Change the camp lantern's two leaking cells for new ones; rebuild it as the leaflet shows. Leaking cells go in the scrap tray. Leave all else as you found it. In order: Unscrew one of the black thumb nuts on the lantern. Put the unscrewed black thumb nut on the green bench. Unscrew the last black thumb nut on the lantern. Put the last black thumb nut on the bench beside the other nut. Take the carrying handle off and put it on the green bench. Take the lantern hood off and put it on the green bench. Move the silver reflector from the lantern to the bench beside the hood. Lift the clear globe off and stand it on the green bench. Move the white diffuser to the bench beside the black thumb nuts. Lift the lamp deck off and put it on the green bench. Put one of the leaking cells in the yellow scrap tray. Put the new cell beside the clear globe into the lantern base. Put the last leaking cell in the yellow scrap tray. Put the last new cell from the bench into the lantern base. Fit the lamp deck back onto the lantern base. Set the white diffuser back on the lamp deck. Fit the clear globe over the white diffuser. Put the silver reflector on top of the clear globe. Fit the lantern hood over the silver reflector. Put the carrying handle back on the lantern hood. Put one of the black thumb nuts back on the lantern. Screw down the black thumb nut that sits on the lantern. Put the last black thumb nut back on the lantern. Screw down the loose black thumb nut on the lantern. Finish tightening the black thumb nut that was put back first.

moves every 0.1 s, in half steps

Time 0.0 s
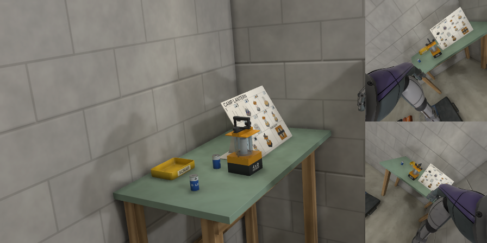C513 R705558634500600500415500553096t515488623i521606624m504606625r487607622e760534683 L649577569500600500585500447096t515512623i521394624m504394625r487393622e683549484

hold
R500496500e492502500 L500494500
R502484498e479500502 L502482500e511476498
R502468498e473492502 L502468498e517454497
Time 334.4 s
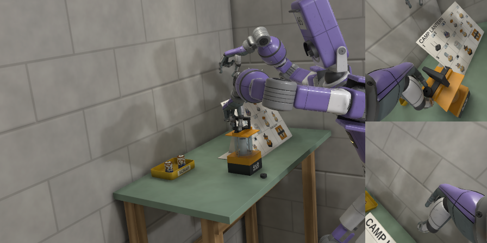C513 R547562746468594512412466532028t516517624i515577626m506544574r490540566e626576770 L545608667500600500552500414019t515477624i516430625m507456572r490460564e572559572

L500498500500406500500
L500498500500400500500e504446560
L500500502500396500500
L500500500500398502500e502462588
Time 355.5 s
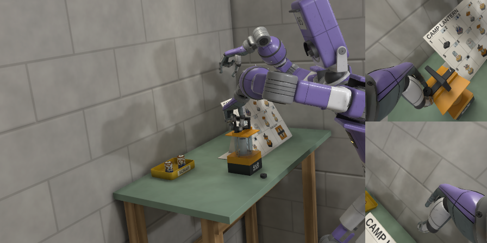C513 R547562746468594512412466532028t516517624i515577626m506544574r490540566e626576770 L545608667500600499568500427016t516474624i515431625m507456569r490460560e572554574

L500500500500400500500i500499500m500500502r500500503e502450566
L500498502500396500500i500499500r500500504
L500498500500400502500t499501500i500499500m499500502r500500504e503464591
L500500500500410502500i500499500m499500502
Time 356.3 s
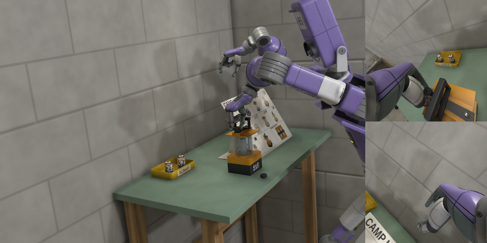C513 R547562746468594512412466532028t516517624i515577626m506544574r490540566e626576770 L545608667499600500596501527011t515472625i515435626m506457574r490460566e573544599

L500502498500554500500t500496498i500502498m500500499r500500499
L500502500500580498500t500491497i501507497m500500497r500500497
L500502500500598498500t500487496i502511496e496530411
L500500500500602500500m500500497r500500497
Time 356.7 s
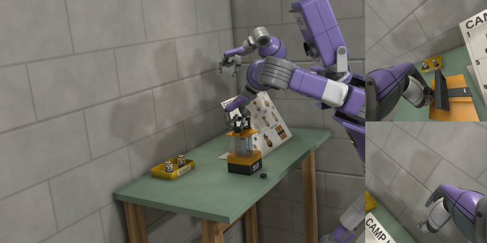C513 R547562746468594512411466531028t516517624i515577626m506544574r490540566e626576770 L545608667500600500596500473010t516471624i515435625m506456572r490460564e573547585

L500500500500604500500t500487496i502512497m500500497r500500497e499544426
L500500500502600500500m500500497r500500497
L500500500502594500500m500500497r500500497
L500500500502584500500m500500497r500499497
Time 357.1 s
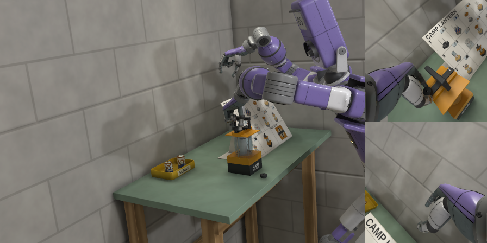C513 R547562745468594512412466532028t516517624i515577626m506544574r490540566e626576770 L545608667499600499554499416009t516470624i516435625m506456568r490460560e572557573

L500500502502574498500t500489497
L500498502500550498500t500495499i501505499m500500499r500501500e491530504
L500500502500522500500t500499500i500499500m500500502r500501502
Lt500501500i500498500
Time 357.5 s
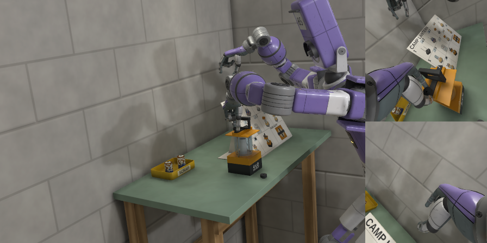C513 R547562746468594512411466532028t516517624i515577626m506544574r490540566e625576770 L545608667500600500519500402011t516471624i516435625m507456566r490460559e570564572

Li500498500
L500500500500500500500t500501500i500498500
Lt500502500i500497500
Li500498500
L500500500500480500500
